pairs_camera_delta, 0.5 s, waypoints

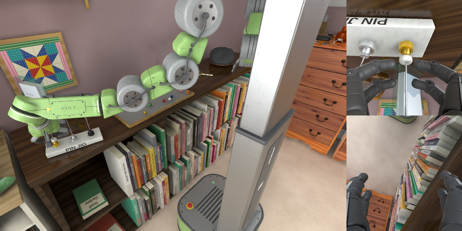R 481 -301 1270, 3 83 55, -93 -18 32, 126, tips 18 -74 147, 18 74 147, -18 74 147, -18 -74 147. L -499 79 781, -27 39 88, -87 29 -39, 29, tips 18 23 131, 18 -22 131, -18 -21 130, -18 21 130. Base. Camera 549, -3 -83 -55

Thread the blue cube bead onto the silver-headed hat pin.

R: position x=+0 y=+0 z=+0 rotation rx=+0.0 ry=+0.0 rz=+0.1 | L: position x=-1 y=-38 z=-26 grip=+1 thumb thumb_x=+0 thumb_y=+0 thumb_z=+0 index index_x=+0 index_y=+0 index_z=+0 middle middle_x=+0 middle_y=+0 middle_z=+0 ring ring_x=+0 ring_y=+0 ring_z=+0 | base forward=+0 left=+0 turn_left=+0.0
